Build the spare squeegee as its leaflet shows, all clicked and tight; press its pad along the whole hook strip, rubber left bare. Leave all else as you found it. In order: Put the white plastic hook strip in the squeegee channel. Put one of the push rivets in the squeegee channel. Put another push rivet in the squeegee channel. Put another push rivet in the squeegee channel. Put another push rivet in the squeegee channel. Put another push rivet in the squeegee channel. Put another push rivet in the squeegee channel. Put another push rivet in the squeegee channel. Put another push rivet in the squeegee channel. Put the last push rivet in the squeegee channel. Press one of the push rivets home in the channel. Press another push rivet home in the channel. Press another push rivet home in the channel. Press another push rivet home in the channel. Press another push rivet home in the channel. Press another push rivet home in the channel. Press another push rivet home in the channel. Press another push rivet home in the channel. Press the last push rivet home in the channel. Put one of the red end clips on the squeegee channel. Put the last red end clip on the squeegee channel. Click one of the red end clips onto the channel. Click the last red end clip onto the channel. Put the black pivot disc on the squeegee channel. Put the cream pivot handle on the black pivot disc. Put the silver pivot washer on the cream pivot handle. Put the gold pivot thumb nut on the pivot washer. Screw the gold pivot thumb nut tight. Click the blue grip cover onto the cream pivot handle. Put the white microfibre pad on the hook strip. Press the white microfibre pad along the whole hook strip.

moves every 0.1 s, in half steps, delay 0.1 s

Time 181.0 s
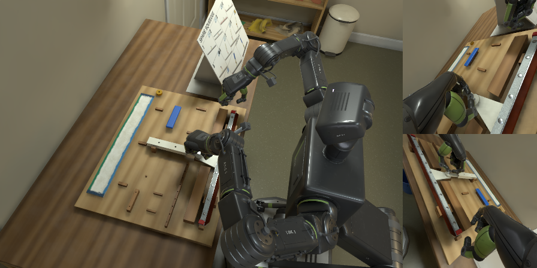C553 R538721454500600499405500470018t517524606i517570608m506544575r490540566l479539560e614695512 L507723400492600503569508428005t518468606i518440609m507456564r490459558l478459552e531663305

L499504498
L501506497
L501508497
L499512498
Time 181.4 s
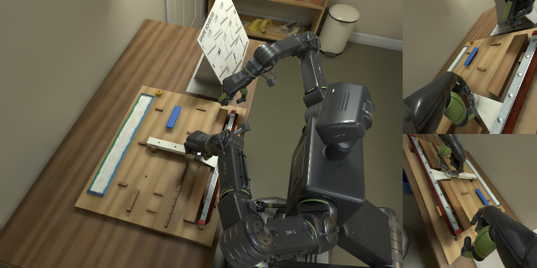C553 R538721454500600499405500470018t517524606i517570608m506544575r490540566l479539560e614695512 L507724400492600503569508428005t518468606i518440609m507456564r490459558l478459552e530664305

L499512498
L499508498
hold
hold
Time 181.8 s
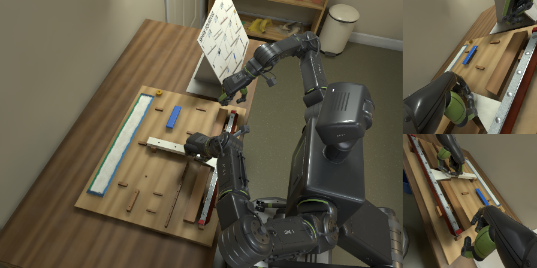C553 R538721454500600499405500470018t517524606i517570608m506544575r490540566l479539560e614695512 L506727400492600503569508429005t518468606i518440609m507456564r490459558l478459552e529665305

hold
Rt500499501i500501502
Rt501494509i499508510
Rt502482516i498521516
Rt499471515i499528513
Rt500472508i500522506
Rt498482501
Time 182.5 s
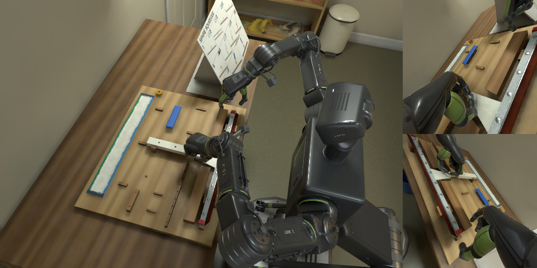C553 R538721454500600499405500470047t518506622i515592624m506544575r490540566l479539560e614695512 L506727400492600503569508428005t518468606i518440609m507456564r490459558l478459552e529665305

Rt498493499i500505499
Rt498497499i500503499
hold
hold
hold
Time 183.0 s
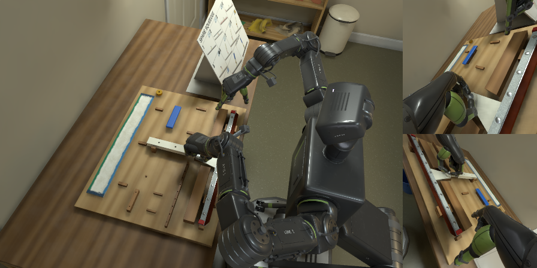C553 R538721454500600499405500470071t516488623i515604624m506544575r490540566l479539560e614695512 L506727400492600503569508428005t518468606i518440609m507456564r490459558l478459552e529665305

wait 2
R497498499500502500500t500503501i500499501 Lt499497499i501506497r500499500
R482494499500510500500t500517502i500488501 Lt499499500i500503499
R462490497500520500500 Lt500501500i500499500r500501500
R434484499502534499500i500488500 Lt500502500i500497500r500501500
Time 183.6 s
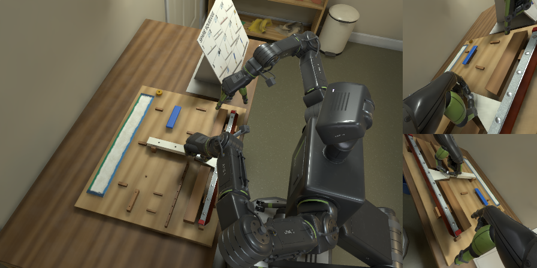C553 R537720454500600499404500473064t516492624i515599626m506544575r490540566l479539560e613694512 L507727400491600503569508428005t518468607i518440609m507456564r490458558l478459552e529665305

R412480500502544499500t499509499i500490499e426446472 Lt500505500i499495500
R399476499500552500500t499510500i500489500e417440461 Lt499509500i499490500m500501503r500500502l500500502
R393476502501556502500t500511500i500488500e413444452 L501496497t499506499i499492499m500501506r500501504l500500503
R393478506501556502500t500511500i500489500e411452443 L502482499t499503500m500500506l500501503
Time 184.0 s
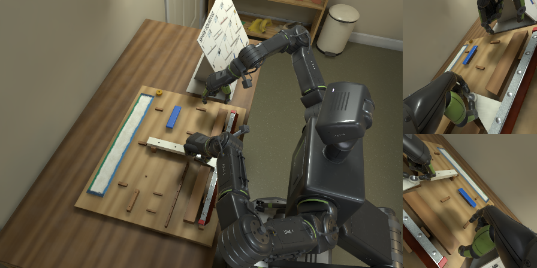C553 R519717455501600499400501503039t515509625i515583625m506544575r490540566l479539560e598684507 L506727400491600503569508429013t518473607i517435609m507456565r490459558l478459553e529664305

R395482514503558501500t500509500i500495500 L502464495m500500506l500500502
R398488526504558500500t500499500i500498500 L500460471500502500500r500500502l500500502
R402494535505556498500t500503499i500492499m500500498r500500498l500501498 L498466446499506498500m500500503r500500502
R405502547507556497500t500501500i500498500m500500499r499500500l500501500 L496482418498512496500r500500502l500500502e524532417
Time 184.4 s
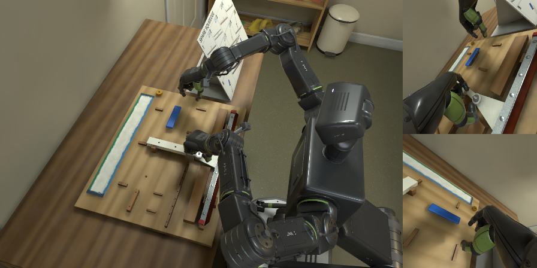C553 R494713460502600500412501548026t515518625i515574625m506544575r490540566l479539560e575674490 L506720396492600503569508428018t517476607i517430608m507457573r490460562l478460556e532665298

R409508556507556497500t500507499i500495499m500500498r500500499l500500499 L495494401498514496500r500500502e529546404
R421510557507552497500t500501500i500503500m500500501r500500501l500500501 L495500401498514496500r500500502e529556408
R430510555506546495500 L497500409497512497500r500500502l501500501e530556421
R444520547507536497500l500500501 L497502409497512497500e534558428
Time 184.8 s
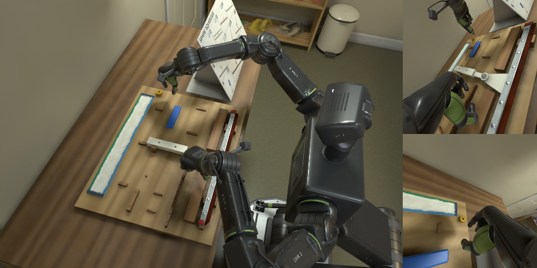C553 R477715470506600503435502576019t515523624i515569625m507544573r490540565l479539559e562675478 L505719378494600503562506422018t517476607i517430608m507456574r490460565l478460558e537673283

R461532535505526498500 L496500403496512495500
R478536523504516500500 L495500397496514495500l500501501
R490538511 L495502395496514495500
R497528503501502502500 L495500397497514497500
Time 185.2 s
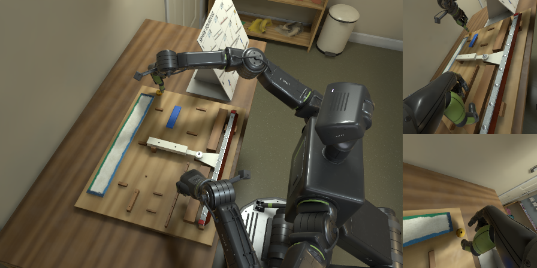C553 R468721477510599505452500588022t515521624i515572625m507544574r490540566l479539560e551682467 L504720357497600502555503416018t517476607i517430608m507456574r490460566l479460559e546687267

L497500405497514497500
L498500422497512497500
R503498503 L498500446497508497500
L498498470
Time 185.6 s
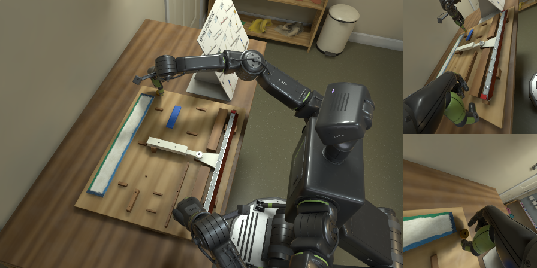C553 R467725477509599505453500588022t515521624i515572625m507544574r490540566l479539560e551683467 L503721337500600501546501411018t517476607i517430608m507456574r490460566l478461559e554700259

L500498489497502499500
hold
hold
hold
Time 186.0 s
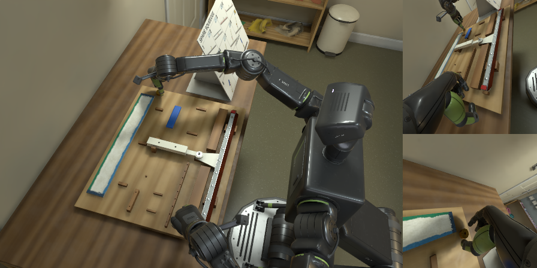C553 R467725478509599505452500588022t515521624i515572625m507544574r490540566l479539560e551683467 L503721333501600500544499410018t517476607i517430608m507456574r490460566l478461559e555702258

hold
L503496503
R503498503 L504496505
hold
hold
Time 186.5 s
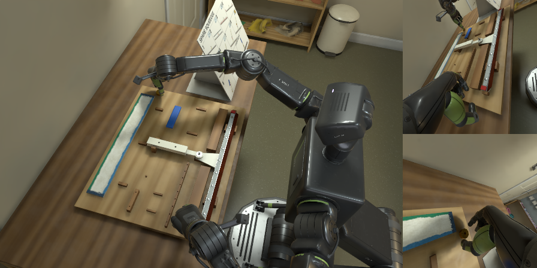C553 R468725478509599505452500588022t515521624i515572625m507544574r490540566l479539560e551683468 L503721333501600499544499410018t517476607i517430608m507456574r490460566l478461559e555701258

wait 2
Lt500502504i499497506
Lt501511513i498486515
Lt502523517i498473516
Lt501530511i500471508
Lt500525503
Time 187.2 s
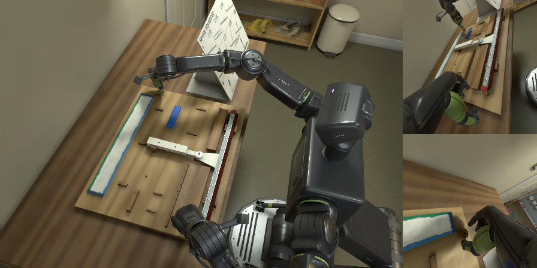C553 R468725478509599505452500588022t515521624i515572625m507544574r490540566l479539560e551683468 L503721333501600499544499410037t518488620i514413623m507456574r490460566l478461559e555701258

Lt497513499i501492499
Lt497505499
hold
Lt499501500
